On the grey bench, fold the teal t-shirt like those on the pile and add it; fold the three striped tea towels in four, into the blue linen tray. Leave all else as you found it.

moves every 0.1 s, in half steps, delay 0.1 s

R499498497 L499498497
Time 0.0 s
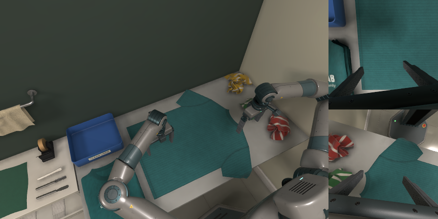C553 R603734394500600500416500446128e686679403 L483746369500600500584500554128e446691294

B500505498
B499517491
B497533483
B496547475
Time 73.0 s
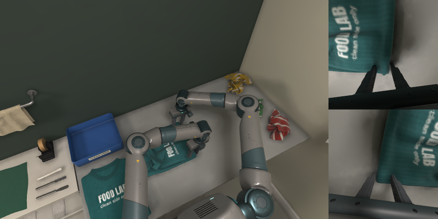C553 R509780426489599496410488458047e592695396 L530780374488599495583513554044e461696345

hold
R499504497500500500493 L499504497501500498493
L499502497501500498494
hold
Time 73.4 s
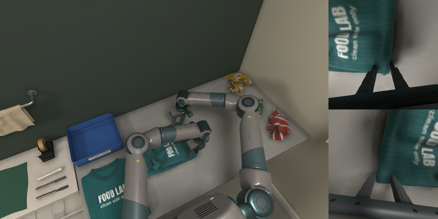C553 R509780426488599496410488458040e593695396 L530780374489599495583512554040e461696345

hold
R502506496499500497492 L499504497500500500491
L499504497500500500490
R504506497
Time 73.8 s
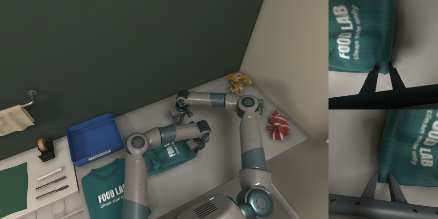C553 R508780426488599495410487458033e593695396 L530780374489599495583512554031e461696345

L500504500501500498504
R504506497501500498495 L500504500501500498497
hold
L499504497
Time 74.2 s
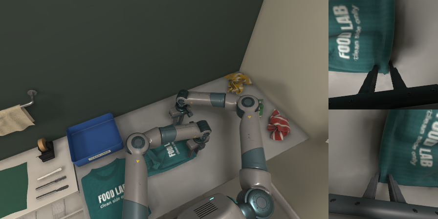C553 R508780426488599495410487458028e593695396 L530780374489599495583512554036e461696345

hold
hold
hold
R503506499499500497493 L499504497503500499493
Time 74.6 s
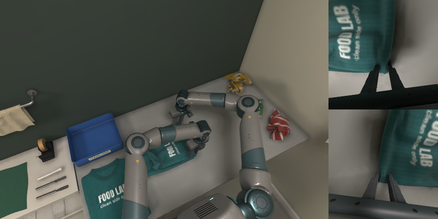C553 R508780426488599496410487458028e593695396 L530780374489599495583512554029e461696345

hold
R503506499499500497490
hold
L501504498500500500494
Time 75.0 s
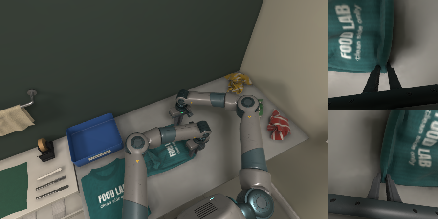C553 R508779426488599495410487458016e593695396 L530780373489599496583512554023e461696345

hold
hold
R503506499
R503506499501500498495 L501504498499500497493
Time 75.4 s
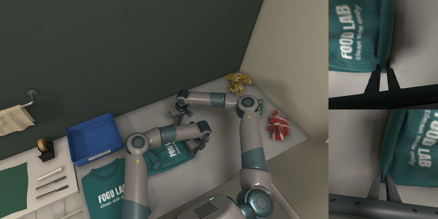C553 R509779426488599495410487458016e592695396 L530779374488599495583513554018e461696345

hold
L501506498
hold
R501506498501500498493 L501504498501500498494
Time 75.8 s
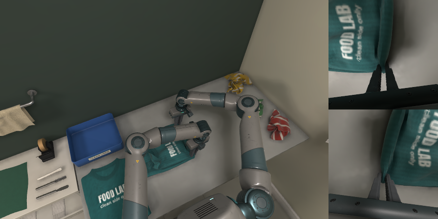C553 R509779426488599495410487458013e592695396 L530779374489599495583512554013e461696345

R501506498501500498493 L501504498500500500494
hold
hold
L501504498501500498500
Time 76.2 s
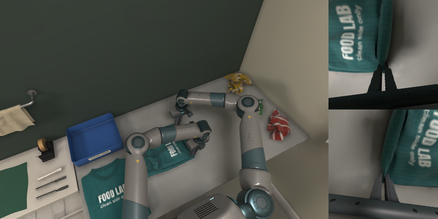C553 R509779426489599495410488458008e592695396 L530779374488599495583513554009e461696345

hold
R501504498
hold
R501506498
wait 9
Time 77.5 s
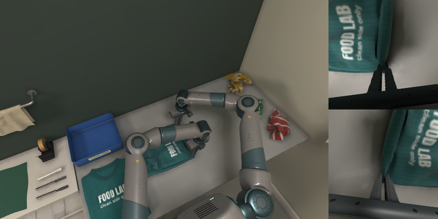C553 R509779426489599495410488458008e592695396 L530779374489599495583512554009e461696345

hold
hold
hold
hold
hold
hold
hold
hold
R501504498
hold
R501506498
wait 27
R499494497 L499494497
R497480496502500496500 L497480496502500496500
R492458494503500495500 L492458494503500495500
R486440491503502493500 L487440489503500493500
R481428489 L482428487502500492500
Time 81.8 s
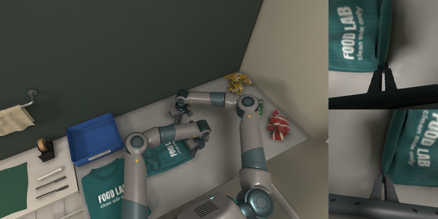C553 R509777426490599496410489458008e592694395 L530777374490599496583511554009e459694344

R476426484503500495500 L476426484
R472428484503500495500 L472428484503500495500
R467432482502500492500 L467432482503500495500
R462434482e450460494 L461434479503500495500
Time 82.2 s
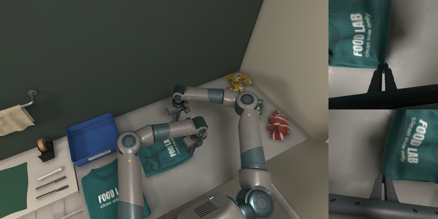C553 R505766425493600497410492458007e588687395 L526766372493600497584507554008e453688342

R458436478503500495500 L458438478503500495500
R455438478503500495500 L456438477503500495500
R455440474503500495500 L454442476
R452442475503500495500 L452444475500500496500
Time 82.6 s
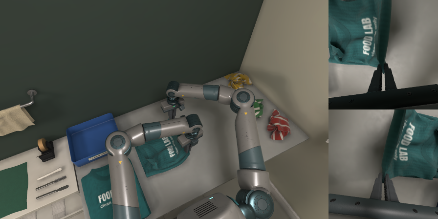C553 R499756422496600498409496458007e581681394 L520756369496600499584504554008e444682339

R450446474 L449446473500500496500
R447448472502498496500 L447448472
R445452471 L447452472502500496500
R452460475504500497500 L452460475e449478471
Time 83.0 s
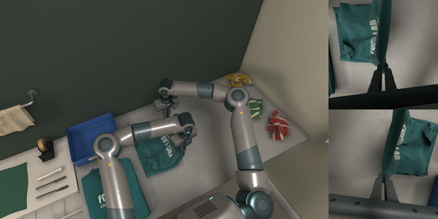C553 R491747418499600499409499458007e573676392 L512747365499600499584501554008e434678335

R461470479 L461470479
R476480486 L476482486
L488490492
hold
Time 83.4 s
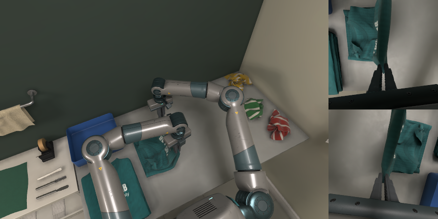C553 R484742415500600500409500458007e566673390 L505742362500600500584500554008e427674330

hold
hold
hold
R499492497e493494501 L499492497e497498501
R501484498e491486500 L499484497e497490501
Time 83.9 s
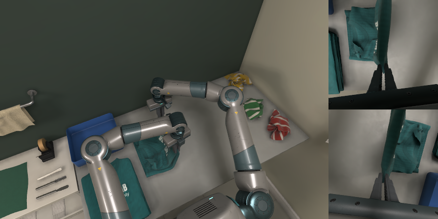C553 R484742415500600500409500458007e565672390 L505742362500600500584500554008e427674330

R501472498e491476500 L499472497e497478501
R499462497e493468501 L500462496e497468501
R499452497e493458501 L500450496e497458501
R499440497e491450500 L502440496e497450501
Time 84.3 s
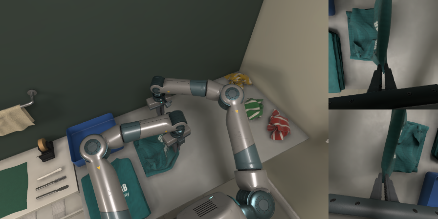C553 R484738415500600500409500458007e565669390 L505738362500600500584500554008e426671330

R499434497e492446498 L501434498e498444499
R501436498e492448498 L501436498e498446499
R501440498e493450501 L499440497e498450499
R501444498e493452501 L500444496e497452501
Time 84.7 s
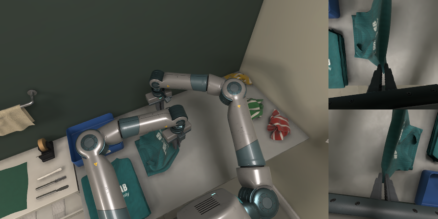C553 R484729415500600500409500458007e565660390 L505728362500600500584500554008e427661330

R499446497e493452501 L499448497e497452501
R499444497e493452501 L499446497e497452501
R500446496e493452501 L499446497e497452501
R499446497e493452501 L500446496e497452501
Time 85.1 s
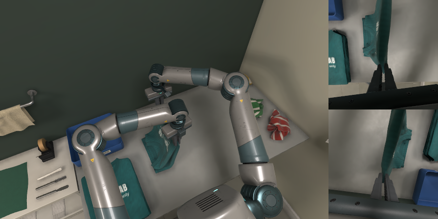C553 R484720415500600500409500458007e565651390 L505720362500600500584500554008e427653330

R499448497e493452501 L500446496e497452501
R501448498e493452501 L502448496e497452501
R499446497e493454501 L501448498e497452501
R500446496e493454501 L501448498e497452501
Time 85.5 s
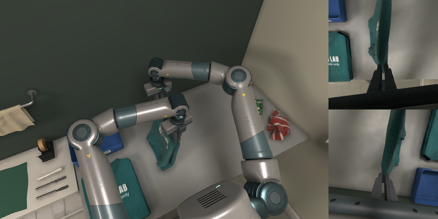C553 R484712415500600500409500458007e565643390 L505712362500600500584500554008e427645330

R500446496e493454501 L499446497e497454501
R500446496e493454501 L500446496e497454501
R501446498e493454501 L500446496e497454501
R499448497e493454501 L500448496e497454501
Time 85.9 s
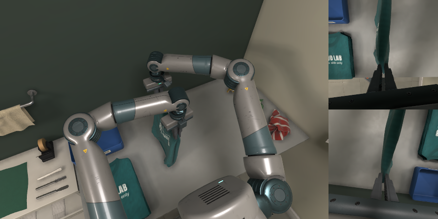C553 R484704415500600500409500458007e565635390 L505703362500600500584500554008e427636330

R501446498e493454501 L499446497e497452501
R499446497e493454501 L499446497e497454501
R499448497e493454501 L499448497e497454501
R499448497e493454501 L499448497e497454501
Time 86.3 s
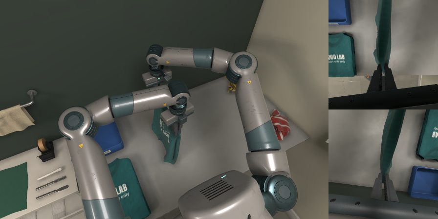C553 R484695415500600500409500458007e565626390 L505695362500600500584500554008e427628330

R500448496e493454501 L500448496e497454501
R500446496e493454501 L500446496e497454501
R500446496e493454501 L500446496e497454501
R499446497e491454500 L499446497e497452501
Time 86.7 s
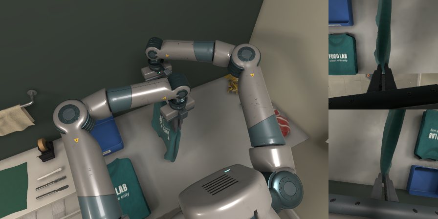C553 R484687415500600500409500458007e565618390 L505687362500600500584500554008e427620330

R499448497e491454500 L499448497e497454501
R499450497e492456503 L499450497e497456501
R499454497e492456503 L500456496e496458503
R500462496e494462504 L500464496e496462503
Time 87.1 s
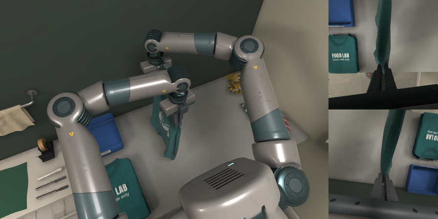C553 R484679415500600500409500458007e565610390 L505679362500600500584500554008e427612330

R500474496e492474503 L500474496e496474503
hold
hold
hold
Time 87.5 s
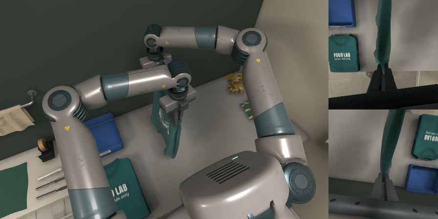C553 R484675415500600500409500458007e566605390 L505674362500600500584500554008e426607330

hold
hold
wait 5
R502496501499504502500 L492498498500504500500
R502496505498510504500 L481498498501508503500
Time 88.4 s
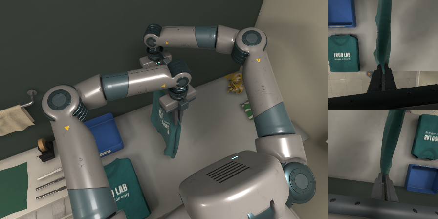C553 R484674415500600500409500458007e566604390 L505674362500600500584500554008e426606330

R505496513499518506500 L467496500499516506500
R505496518498526508500 L455496501498520508500
R506496520497530510500 L447496504497524510500
R507494519497532510500 L445496505499526511500
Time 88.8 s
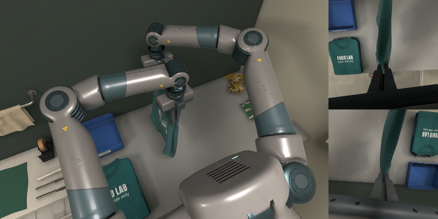C553 R484674417497600499406497465007e567605390 L501674362498600500588502548008e425607329

R507494517498532513500 L445496505499526511500
R508494515499532511500 L445496505498526513500
R509494513499532511500 L446496507498526513500
R507496512499532511500 L445496509501528512500
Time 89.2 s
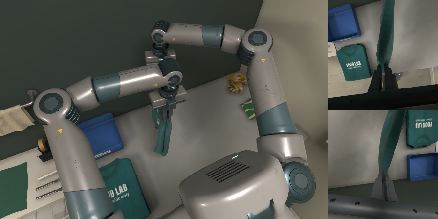C553 R486674420491600499402491483007e572606391 L492674364492600499593508535008e421607328

R508496511501532512500 L446496512501528512500
R508496511501532512500 L444496511501528512500
R507496508501532512500e525496499 L446496512501526512500
R507496508501532512500 L445496514503526512500
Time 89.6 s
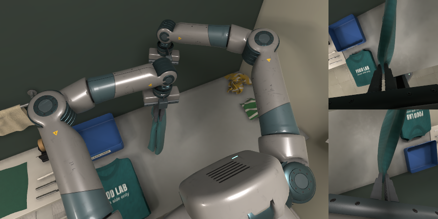C553 R487674422485599501401485500007e577606391 L483674366485599501597514521008e418608326

R506496505501532512500 L444496515504526511500
R505494503502532510500 L445496518506526512500e476498484
R505494503504532511500 L445496518504528511500e475498483
R506494501504532511500 L447496519506528512500
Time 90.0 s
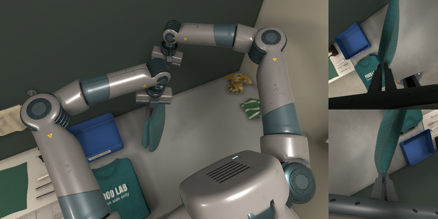C553 R488674424480598505404479518007e582605391 L475673369480598505598520507008e414608324

R506496501504532511500 L446496521506528510500
R507496499504534511500 L448496522506526510500
R504496497504534511500 L449496524506526510500
R502496496506532510500 L448496526506526510500
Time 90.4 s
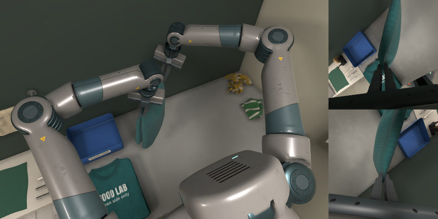C553 R489673425475596511410473534007e587604390 L466673373476596512597525493008e410607321

R502496496506532510500 L449496527506528510500
R503496495506532510500 L449496529508528511500
R502496492506532510500 L449496529509528509500
R501496489506532510500 L450496530509526509500
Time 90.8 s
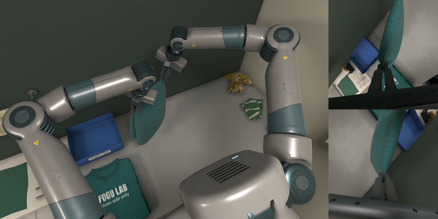C553 R489673425473594518419467549007e590602389 L458673378473595519593530479008e405608318

R501496489507532508500 L452496530510526507500
R501496489507532508500 L454496531510526507500
R500496491507532508500e491478491 L453496533510528507500
R498496490507532508500 L455496534510528507500
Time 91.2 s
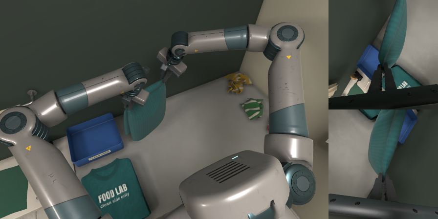C553 R490673424472592527431461561007e591599388 L450673383473592527588535468008e400610314

R497494488508532506500 L457496535511528505500
R495496487508532506500 L459496536511528505500
R494494484510532507500 L458496537511528505500
R494496484510532507500 L459496536511526505500
